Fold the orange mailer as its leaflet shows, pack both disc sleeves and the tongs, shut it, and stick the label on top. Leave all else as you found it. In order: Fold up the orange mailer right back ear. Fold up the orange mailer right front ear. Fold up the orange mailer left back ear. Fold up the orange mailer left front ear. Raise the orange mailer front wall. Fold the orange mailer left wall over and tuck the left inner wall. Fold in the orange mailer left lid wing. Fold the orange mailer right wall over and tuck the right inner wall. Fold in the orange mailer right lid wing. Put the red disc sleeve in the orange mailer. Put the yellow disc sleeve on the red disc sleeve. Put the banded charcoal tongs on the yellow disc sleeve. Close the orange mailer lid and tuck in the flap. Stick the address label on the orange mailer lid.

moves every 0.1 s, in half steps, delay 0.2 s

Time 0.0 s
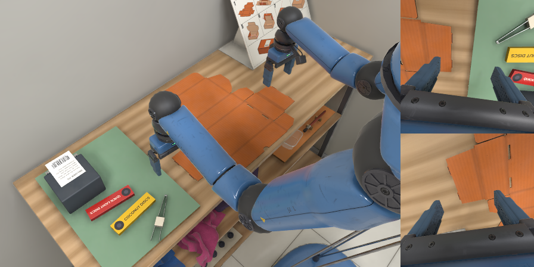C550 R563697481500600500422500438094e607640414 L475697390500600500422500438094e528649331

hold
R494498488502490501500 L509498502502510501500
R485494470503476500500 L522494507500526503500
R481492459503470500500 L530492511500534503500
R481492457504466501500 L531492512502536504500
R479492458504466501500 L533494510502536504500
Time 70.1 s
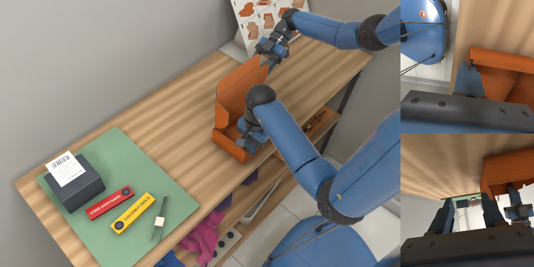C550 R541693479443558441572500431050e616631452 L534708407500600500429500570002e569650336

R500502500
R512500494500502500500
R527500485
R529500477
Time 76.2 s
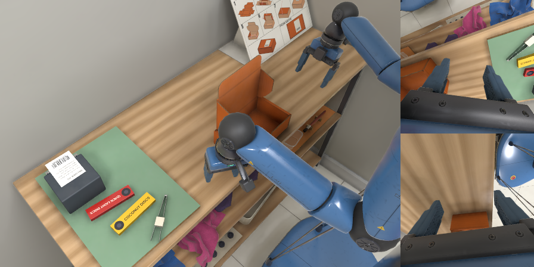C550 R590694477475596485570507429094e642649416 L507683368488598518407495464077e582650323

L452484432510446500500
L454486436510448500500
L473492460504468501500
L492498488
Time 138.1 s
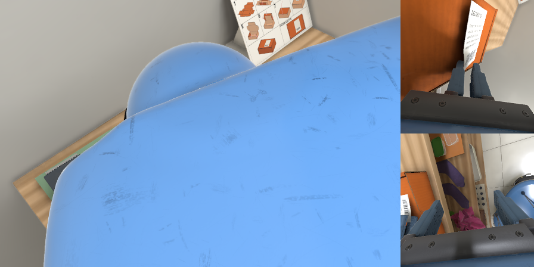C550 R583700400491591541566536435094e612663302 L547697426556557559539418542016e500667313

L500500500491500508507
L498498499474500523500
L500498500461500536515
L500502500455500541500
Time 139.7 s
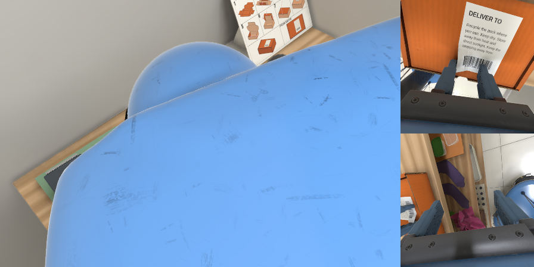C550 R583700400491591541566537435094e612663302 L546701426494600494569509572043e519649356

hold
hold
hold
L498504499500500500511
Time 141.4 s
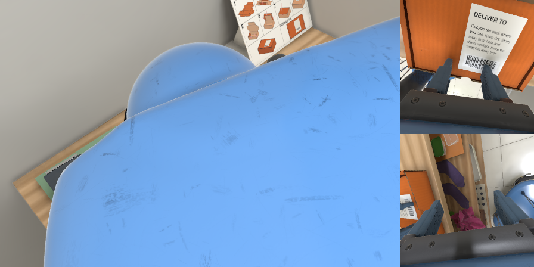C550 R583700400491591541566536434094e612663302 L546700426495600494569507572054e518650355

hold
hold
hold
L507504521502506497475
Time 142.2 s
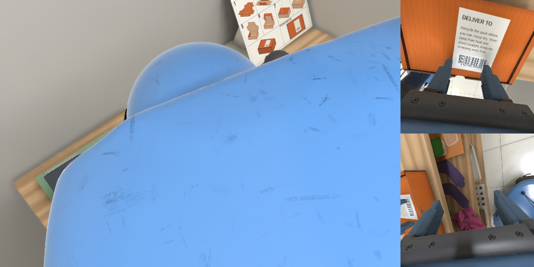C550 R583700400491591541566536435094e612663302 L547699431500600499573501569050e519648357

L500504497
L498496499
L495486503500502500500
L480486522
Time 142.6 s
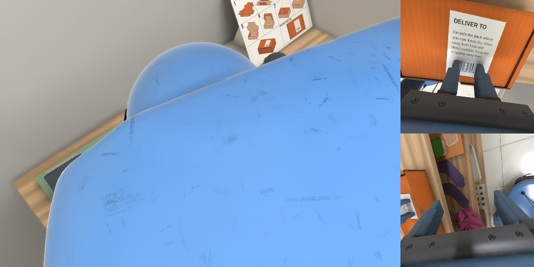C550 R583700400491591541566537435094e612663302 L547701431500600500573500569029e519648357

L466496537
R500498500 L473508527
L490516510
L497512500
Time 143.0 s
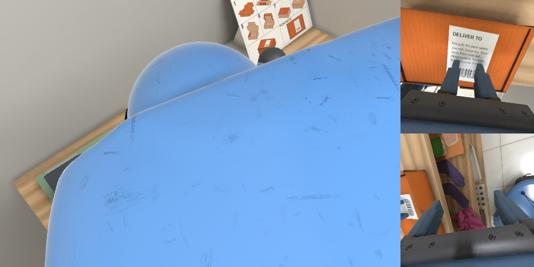C550 R583700400491591541566536435094e612663302 L543700437500600500573500568029e517645362

L498506499
L497496500
L493488505
L479488524
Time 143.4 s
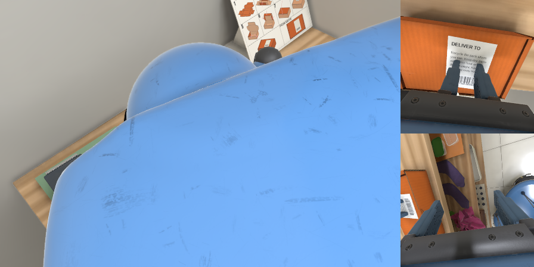C550 R583700400491591541566537435094e612663302 L542701437500600500573500568029e517645362

L464496535
L473508525
L490516510
L499512502
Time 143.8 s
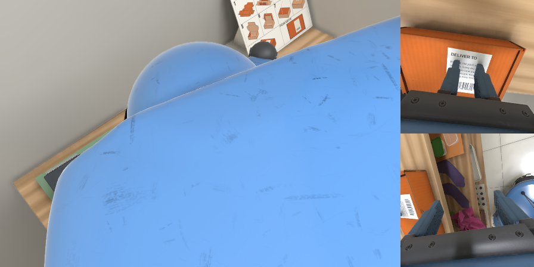C550 R583700401491591541566536435094e612663302 L537700443500600500573500568029e515642366

L501506498
L501494498
L501482498
L500482500
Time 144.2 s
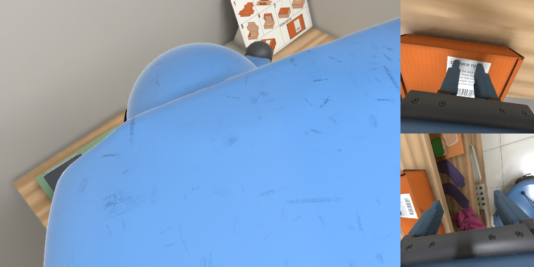C550 R583700400491591541566537435094e612663302 L536701443500600500573500568029e515641366

hold
hold
L501498498
L500492497501500498540
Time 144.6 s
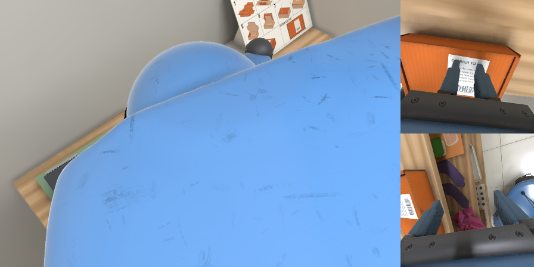C550 R583700400491591541566536434094e612663302 L536698443500600500573500568029e515641366

L496464482507500498540
L490438461512500497540
L485436442519500495540
L482446430522500495540
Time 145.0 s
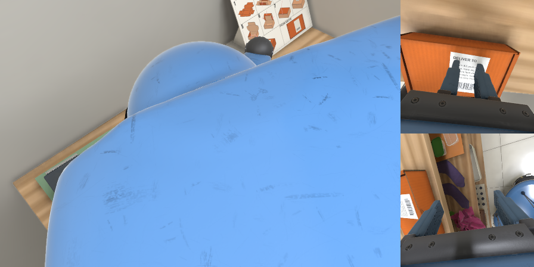C550 R583700401491591541566536434094e612663302 L536693441501600503573497568029e514647360

L481452421525500494540
L481454421526500493531
L487468446517500495500
L496488479
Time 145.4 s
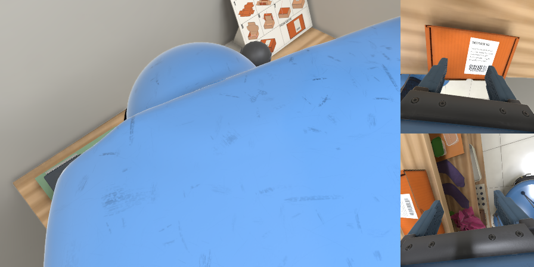C550 R583700400491591541566537435094e612663302 L531681425506597522573481566085e508660340

hold
hold
hold
hold
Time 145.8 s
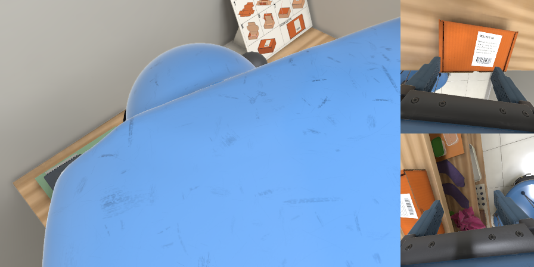C550 R583700400491591541566536434094e612663302 L530678420508596526572477565094e507661338

hold
L500498497
hold
L500500500
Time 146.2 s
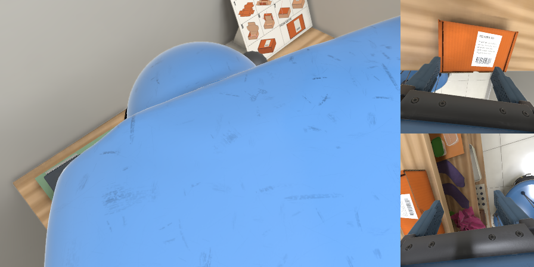C550 R583700400491591541566536435094e612663302 L530678420508596526572477565094e507661338

hold
hold
hold
hold
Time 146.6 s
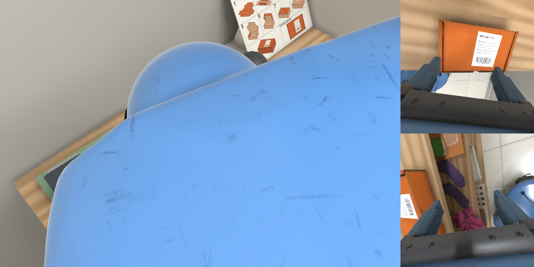C550 R583700401491591541566536434094e612663302 L530678420507596526572477565094e507661338

hold
hold
hold
hold
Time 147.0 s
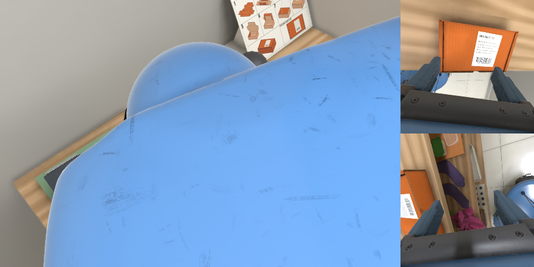C550 R583700400491591541566536435094e612663302 L530678420508596526572477565094e507661338

hold
hold
hold
hold
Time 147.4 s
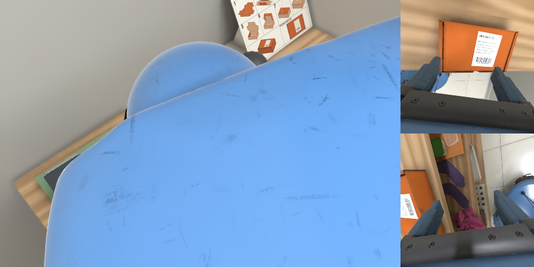C550 R583700401491591541566536434094e612663302 L530678420507596526572477565094e507661338

done
